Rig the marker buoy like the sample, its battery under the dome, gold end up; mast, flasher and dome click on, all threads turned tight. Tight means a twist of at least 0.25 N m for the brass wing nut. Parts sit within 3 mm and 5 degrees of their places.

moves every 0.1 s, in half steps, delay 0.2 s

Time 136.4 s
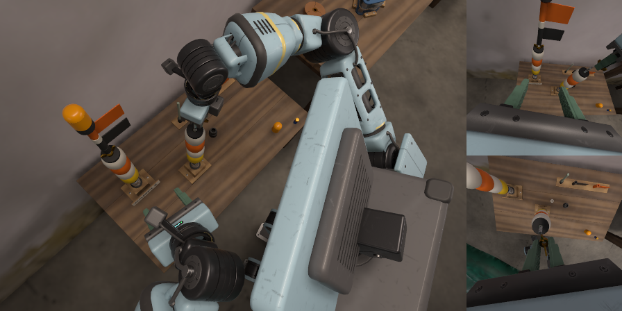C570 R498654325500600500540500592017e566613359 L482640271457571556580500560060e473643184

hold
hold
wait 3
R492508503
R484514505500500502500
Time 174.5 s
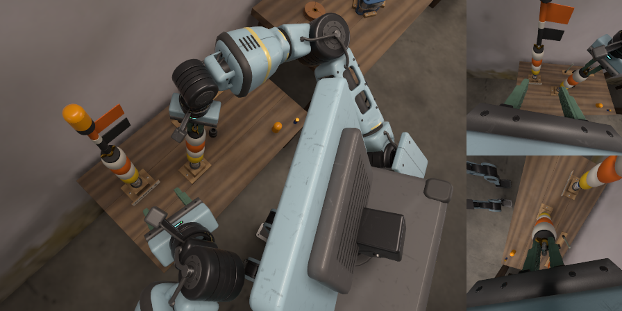C570 R495669325500600499401500516016e563617360 L482640271457571556580500560060e473643184

R502500500500514498500
R500500500500512498500
R500500500500512498500
R500500500500498500500
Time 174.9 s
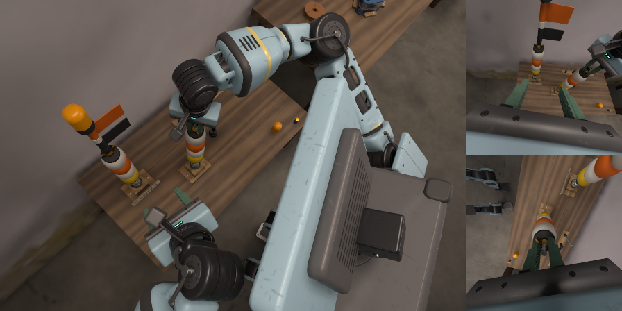C570 R495669325500600499402500522016e563617360 L482640271457571556580500560060e473643184

hold
hold
hold
hold
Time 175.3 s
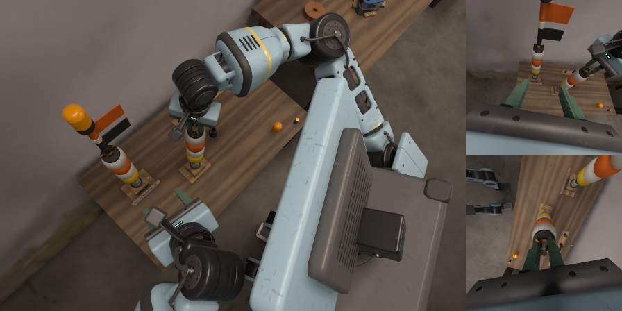C570 R494669325499600499403500522016e563617360 L482640271457571556580500560060e473643184

R502500500500500500530
hold
R500500500
hold
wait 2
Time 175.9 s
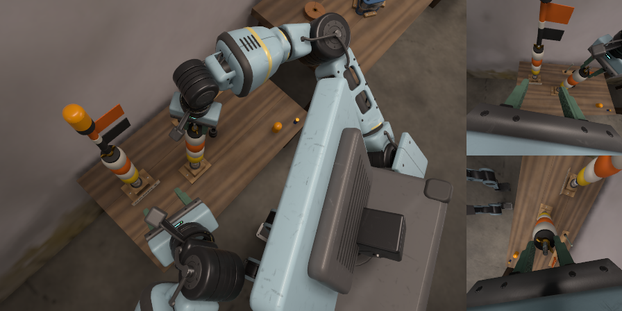C570 R495669325499600499403500522045e564617360 L482640271457571556580500560060e473643184

R500490500
R500466500
R496446498500492500500
R490442497500474500500
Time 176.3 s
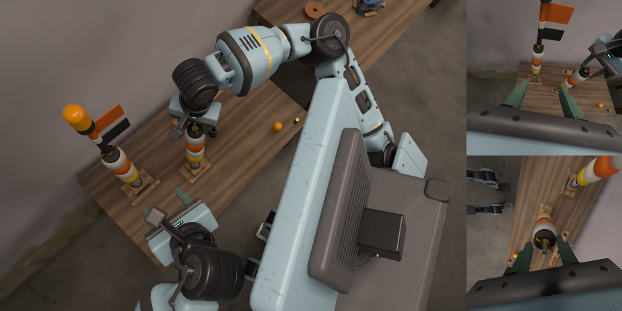C570 R495667325500600499403500522046e563617360 L482640271457571556580500560060e473643184

R484450495500454500500
R482466495502436502500e485494483
R480480495502422502492e485500485
R480486497502418502500e481506487
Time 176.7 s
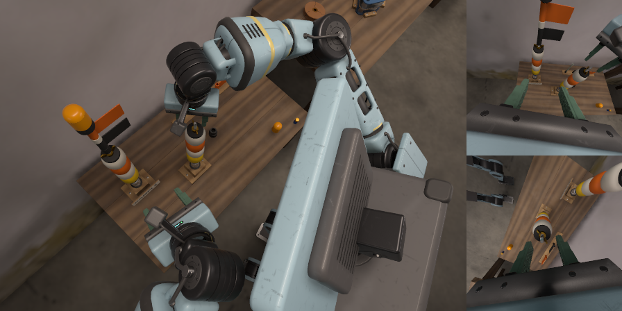C570 R492656324499600499400499498046e562614357 L482640271457571556580500560060e473643184

R478488496502416500500e481510487
R478490498502416500500e481512489
R480494501502418502500e484512493
R482500505500418502500e486514495
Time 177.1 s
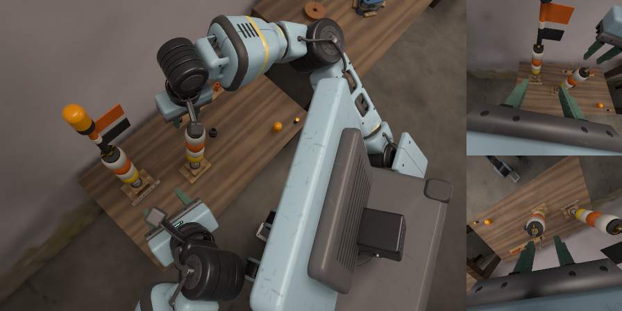C570 R488653324498600500419498441038e558615354 L482639271457571556580501560060e473643184

R481502509500416502500e488516497
R483506511502416502500e488516499
R483512513502416502500e490518501
R485518517502416502500e492520505
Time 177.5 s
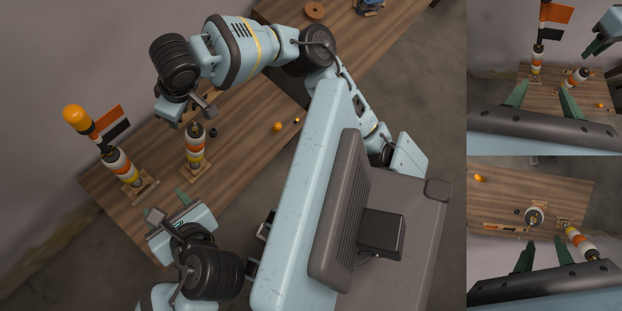C570 R484653325496600499468497405038e555618352 L482640271457571556580500560060e473643184

R486524523504418504500e495522512
R486528529509418511500e506522523
R485536535513420515500e516524531
R485542541515420519500e523528540
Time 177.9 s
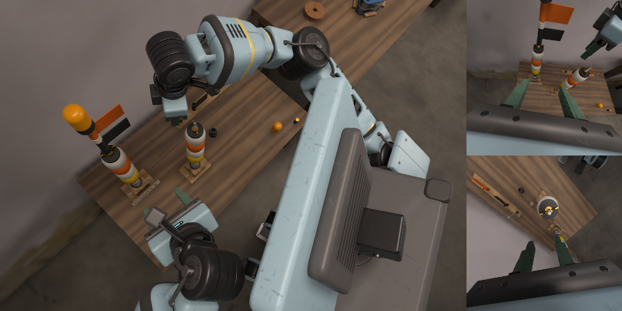C570 R481657329494600499528500404038e554622354 L482640271457571556580500560060e473643184

R487550545515420519500e531536546
R488558551515420521500e538544553
R490568555515422521500e540552553
R494576560513422521500e548558554
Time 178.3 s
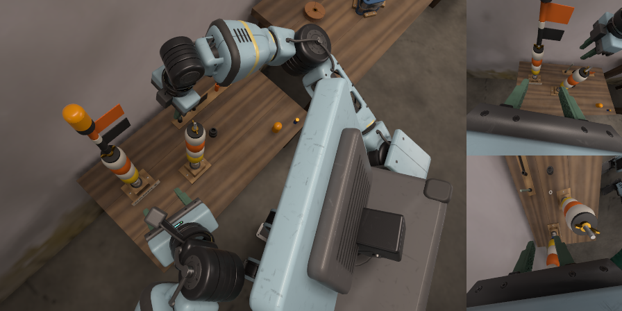C570 R478667338479598502575517437038e558629362 L482640271457571556580500560060e473643184

R498582558513420519500e547560547
R500582554515420521500e547562541 Le500500504
R501584546515420521500e548564535
R503582538515420521500e540556527
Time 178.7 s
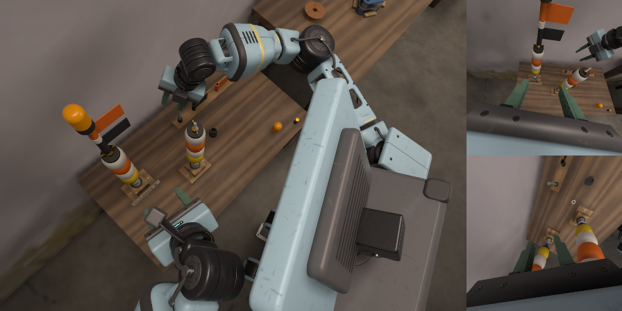C570 R477683351465594495593535490038e568641373 L482640271457571556580500560060e473643184

R506584534517424519500
R510588535523436520500
R510592535531452520500
R512598535539468521500
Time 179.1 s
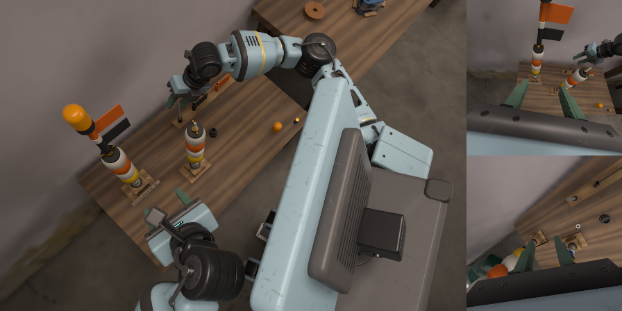C570 R477701359457589484577546544038e576653379 L482640271457571556580500560060e473643184

R512602535543478521500
R512602533545482521500e528534506
R514600527546484523500
R515594521544484523500
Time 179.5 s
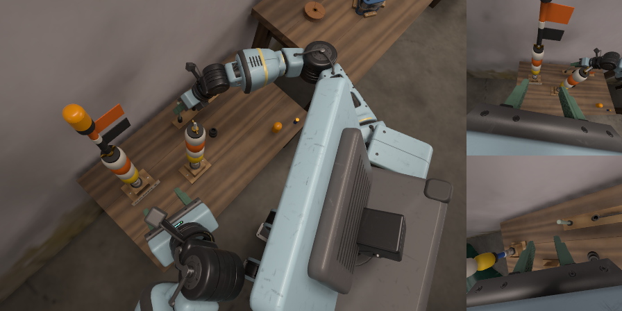C570 R480720366448585496559540570038e583663381 L482640271457571556580500560060e473643184

R515592519543484521500
R511590515543484521500e529586486
R513588511541484521500e536604476
R513568509533488518500e532584476
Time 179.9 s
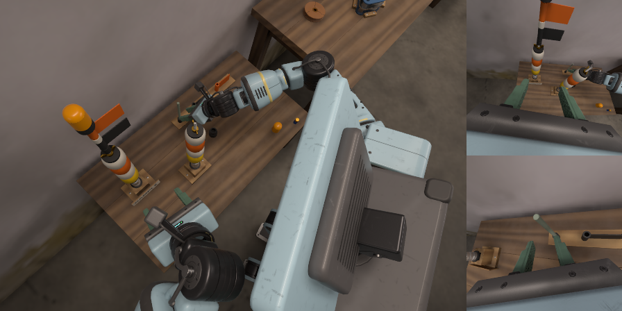C570 R483743372433572517543519588038e588673381 L482640271457571556580500560060e473643184

R507544509523492514500e521554481
R504524504516496507500e509528489
R502514502508498505500
R500508502506498502500
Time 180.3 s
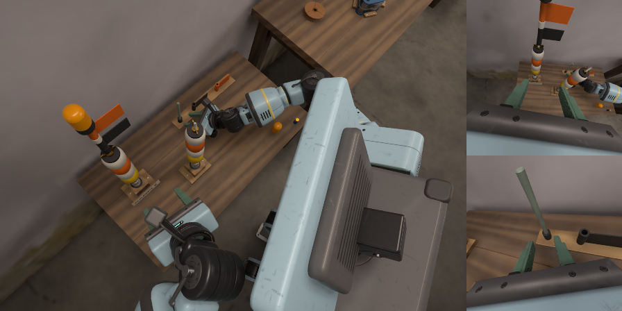C570 R486757373424560525534503594038e594690377 L482640271457571556580500560060e473643184

R502510502504498502500
hold
hold
R500500500
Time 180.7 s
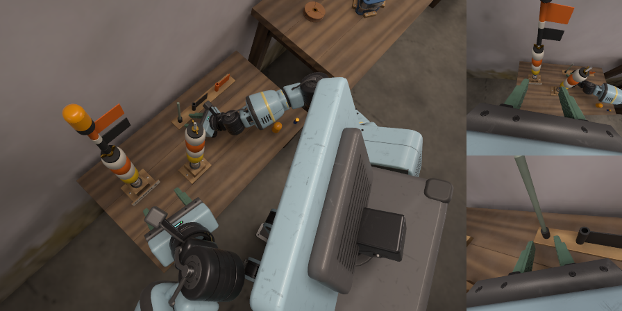C570 R486759373422557526532501595038e595693376 L482640271457571556580500560060e473643184

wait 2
R488508505502500500500
R473516510
R463522515
R459526519
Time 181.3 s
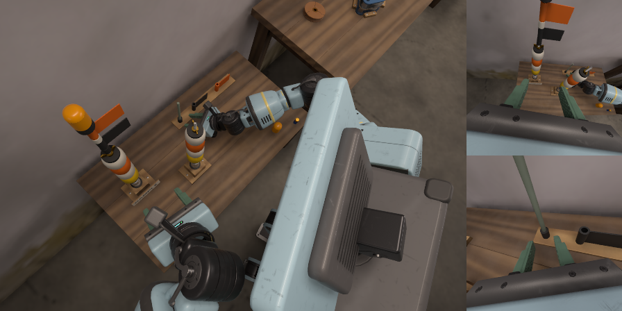C570 R485759374422557527532500595038e594693375 L482639271457571556580500560060e473643184

R465524516
R475516508
R490508503
R498502502
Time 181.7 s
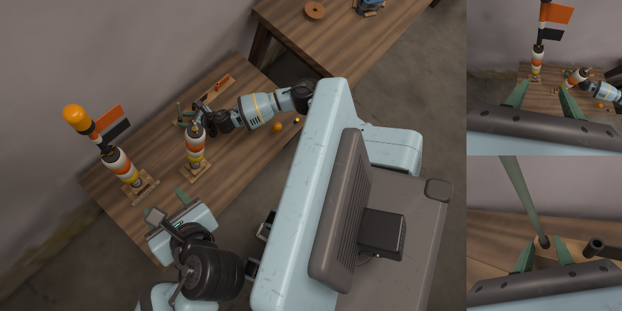C570 R477764377422557527532500595038e587696371 L482640271457571556580500560060e473643184

hold
hold
R500500500500500500462
hold
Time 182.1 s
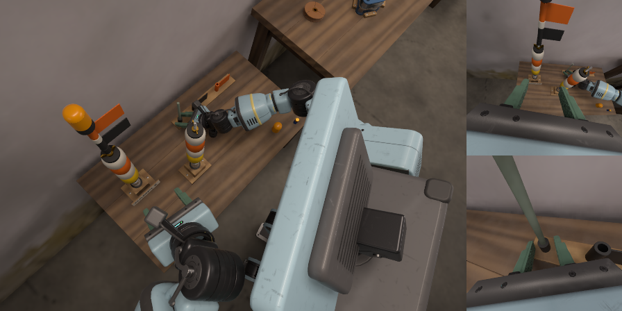C570 R476765378422557527532500595038e585697370 L482640271457571556580500560060e473643184

hold
hold
hold
hold
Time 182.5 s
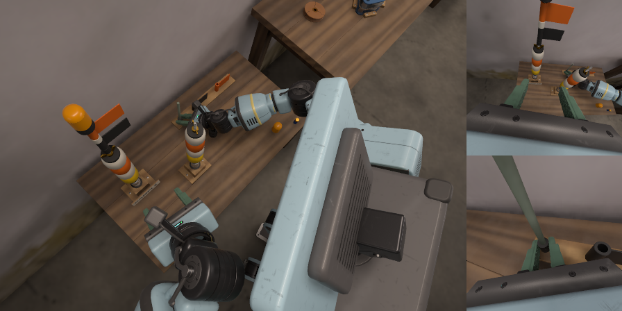C570 R476765378422557527532500595018e585697370 L482640271457571556580500560060e473643184

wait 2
R500474500
R500446502500502498500
R502420504500506498500
R506408504500512500500
R511398509500520500500
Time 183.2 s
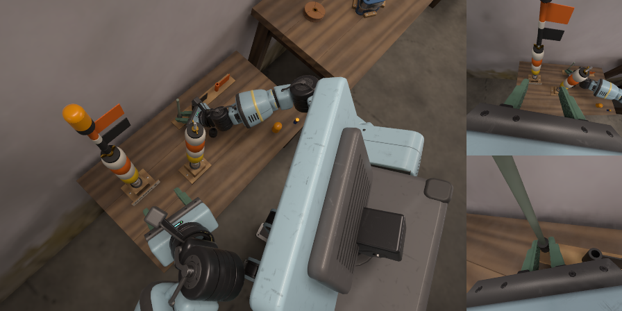C570 R476758378423558528534500594018e586693372 L482640271457571556580500560060e473643184

R513394509500528500500
R514392507500530500500
R512392501500530500500
R510394497500530500500
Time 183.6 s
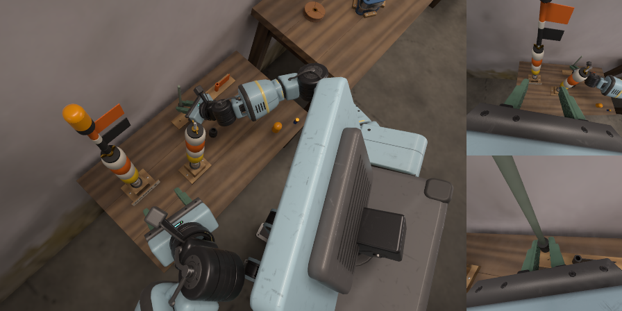C570 R478739379427557538546500589018e588684378 L482640271457571556580500560060e473643184

R509394491500526500500
R503394482500510500500
R500394474502490500500e499450512
R498398468502478498500
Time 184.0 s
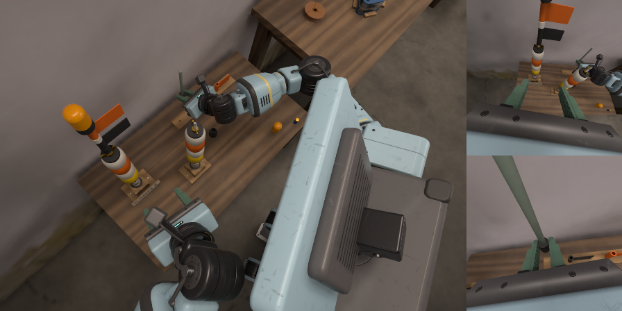C570 R480713378437558552564500577018e586677379 L481640271457571556580500560060e473643184

R497400462500472498500
R495402454498470500500
R496404448500470500500
R498408440500470500500
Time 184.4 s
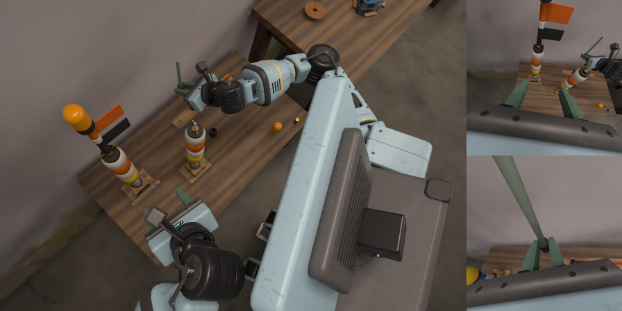C570 R480691370430558542550499586018e586667382 L482640271457571556580500560060e473643184

R503412434500468500500
R509420426500466500500
R516426423500466500500
R522434415500466500500
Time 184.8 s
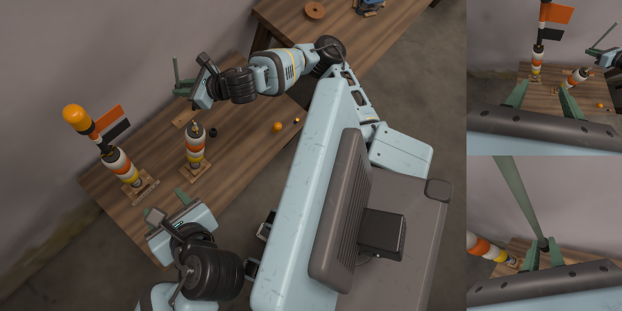C570 R480672357422558524529499596018e587658383 L482640271457571556580500560060e473643184

R528444412498466500500
R532452412498466500500e498474498
R532462418500470500500e500476500
R524476438500478500500
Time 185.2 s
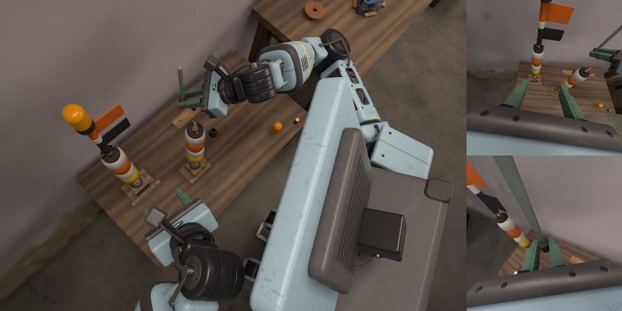C570 R485658339418557504504500600018e586652383 L482640271457571556580500560060e473643184

R517488461500484500500
R510494479
R505496488500496500500
R502498494
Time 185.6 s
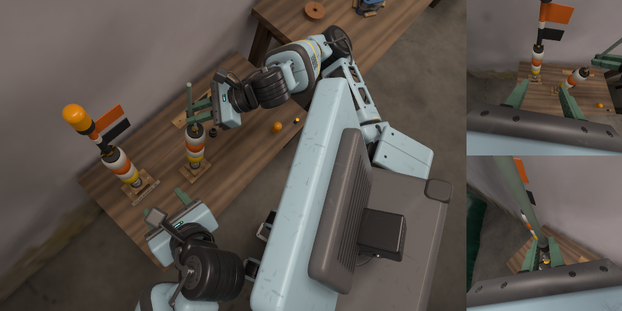C570 R490653327419557491489499599018e586649382 L482640271457571556580500560060e473643184

R500500498500498500500
R500500500
hold
hold
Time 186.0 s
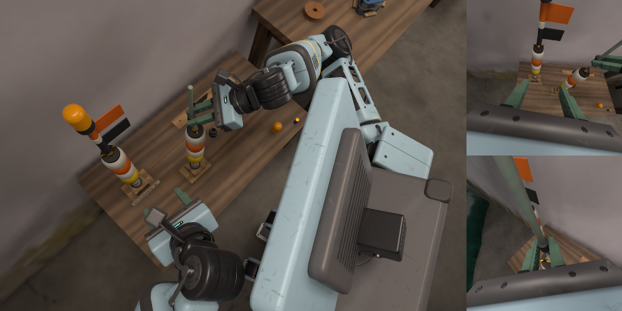C570 R490653326419557490487499599018e586648382 L482640271457571556580500560060e473643184

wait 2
R508506501500500498500
R514512501
R512514501500500498500
R506512500500500498500
R502512500
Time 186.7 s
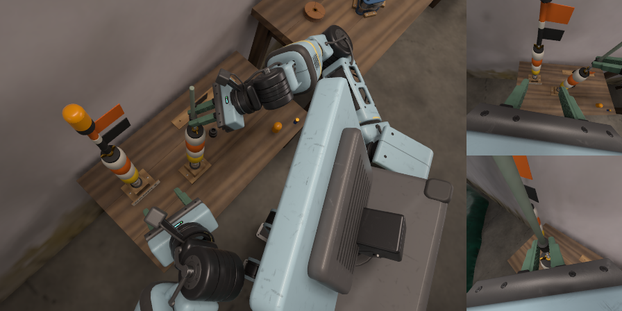C570 R492654326419558490488499599018e587649383 L482640271457571556580500560060e473643184

R500510500
R500510500
R500510500
R500510500
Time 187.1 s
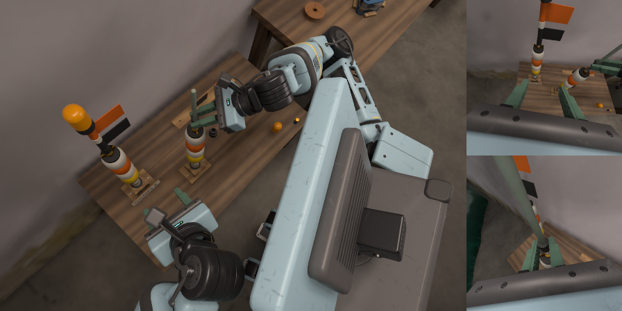C570 R493657326420559490488499599018e587650383 L482640271457571556580500560060e473643184

R500508500
hold
R500502500
hold
